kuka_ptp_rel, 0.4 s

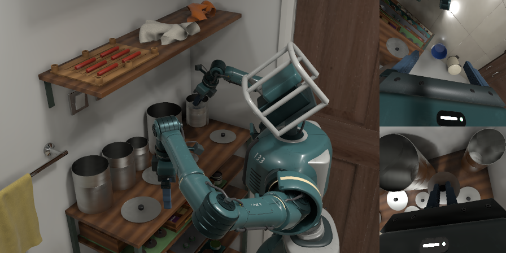R joints 116 108 -97 105 -107 82 25, 352 -622 209, 44 -25 -86, -50 -86 0, 15. L joints 126 44 -95 107 -59 101 -114, 379 170 330, 0 0 -100, 0 100 0, 110. Torso joints 394. Base. Camera 224 1253 1176, 7 -86 -50, -100 -7 -2

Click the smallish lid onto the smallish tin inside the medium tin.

R: PTP_REL {A1 0.61, A2 -0.21, A3 6.00, A4 15.81, A5 1.53, A6 10.44, A7 15.43}
R: GRIP(0.0)
L: PTP_REL {A1 0.21, A2 -0.20, A3 0.12, A4 -0.43, A5 0.23, A6 0.32, A7 -0.11}
SET_torso({t1 -2.8})
